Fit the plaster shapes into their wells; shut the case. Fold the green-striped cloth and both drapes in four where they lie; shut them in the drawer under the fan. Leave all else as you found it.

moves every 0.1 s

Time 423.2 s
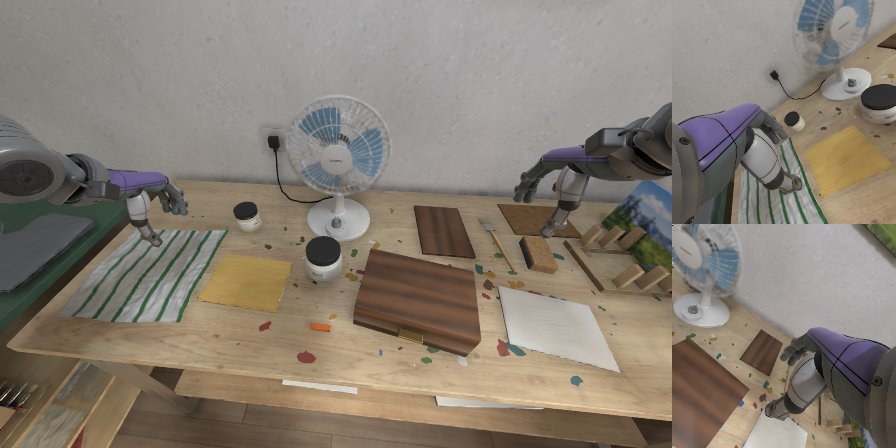C544 R582566325500600500514500599069t515505625i524589626m507589626r490540566e626535244 L425579332500600504490504401063t515492625i521414625m504414625r487414622e381553248 E500543

B502541496
B501542496
B501543496
L499500500 B502543496
B502543496
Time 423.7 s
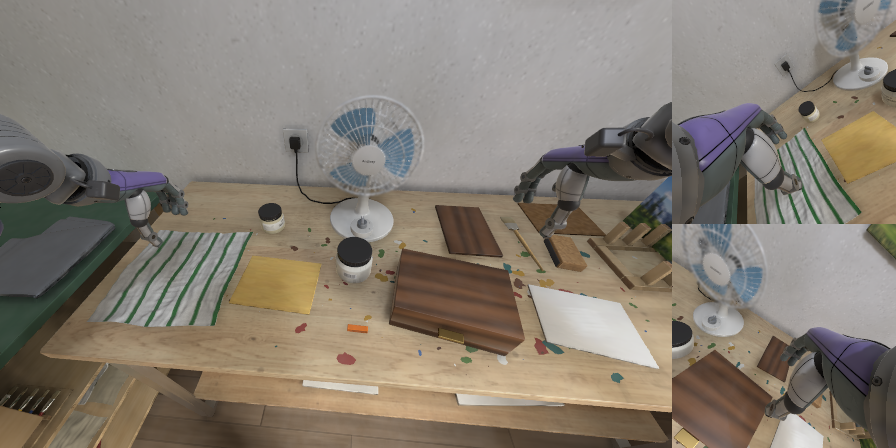C543 R582566325500600500514500599069t515505625i524589626m507589626r490540566e626535244 L425579333500600504490504401063t515492625i521414625m504414625r487414622e381553248 E500543

B502542496
B502542496
B502542495
B502542496
B501541496
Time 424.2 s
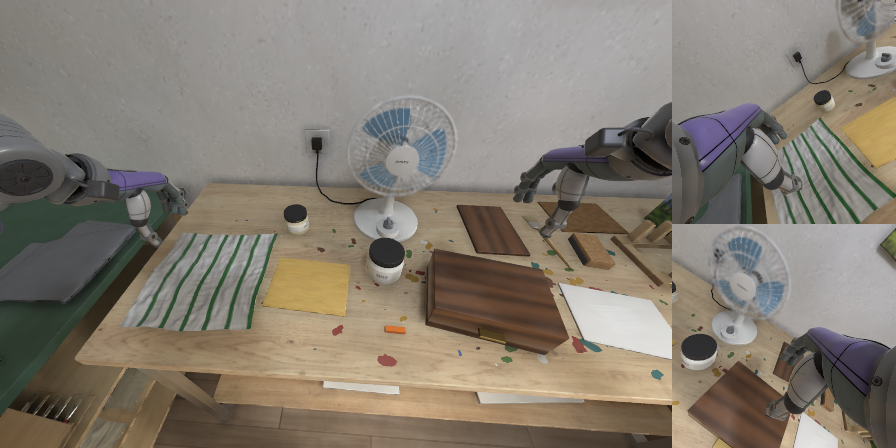C543 R582566325500600500514500599069t515505625i524589626m507589626r490540566e626535244 L425579333500600504490504401063t515492625i521414625m504414625r487414622e381553248 E500543

B501540496
B502540496
B502540496
B502539496
B501539496
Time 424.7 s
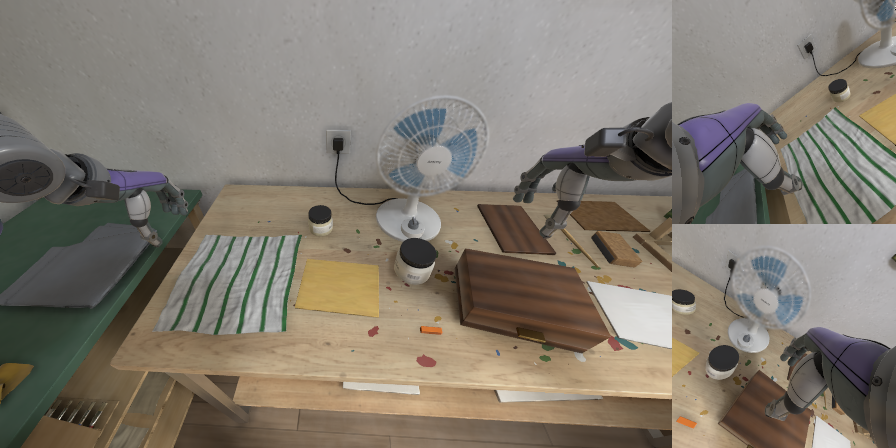C544 R582566325500600500514500599069t515505625i524589626m507589626r490540566e626535244 L425579333500600504490504401063t515492625i521414625m504414625r487414622e381553248 E500543

B501538496
B502537496
B502536497
B501535497
B501534497
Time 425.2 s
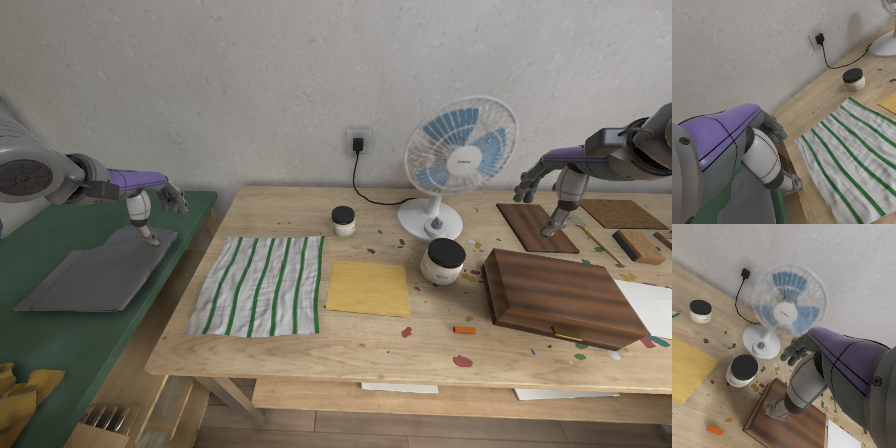C544 R582566325500600500514500599069t515505625i524589626m507589626r490540566e626535244 L425579332500600504490504401063t515492625i521414625m504414625r487414622e381553247 E500543

B501533496
B502532497
B502531497
B501530497
B501529497
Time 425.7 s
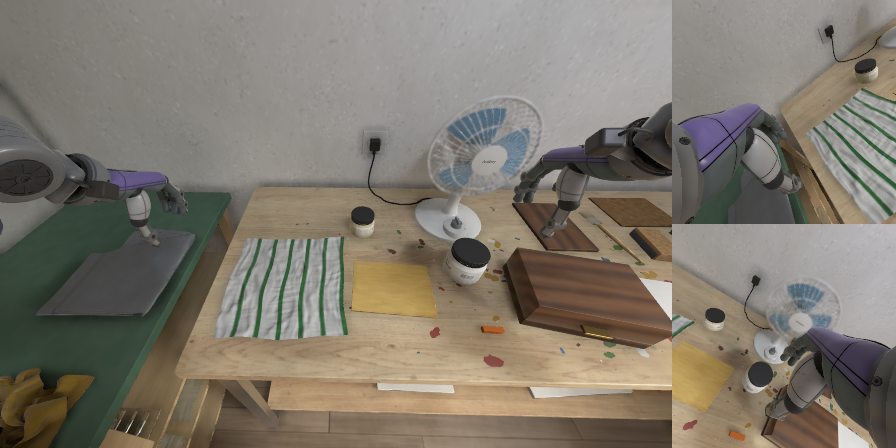C544 R582566325500600500514500599069t515505625i524589626m507589626r490540566e626535244 L425579332500600504490504401063t515492625i521414625m504414625r487414622e381553247 E500543

B501527497
B501526497
B501525498
B501524498
B501522498
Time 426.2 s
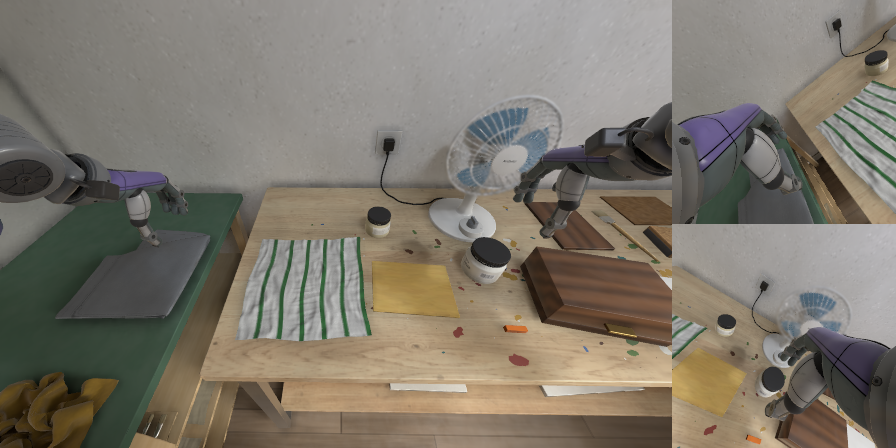C544 R582566325500600500514500599069t515505625i524589626m507589626r490540566e626535244 L425579333500600504490504401063t515492625i521414625m504414625r487414622e381553248 E500543

B501520498
B501519498
B501518498
B500516498
B500515499
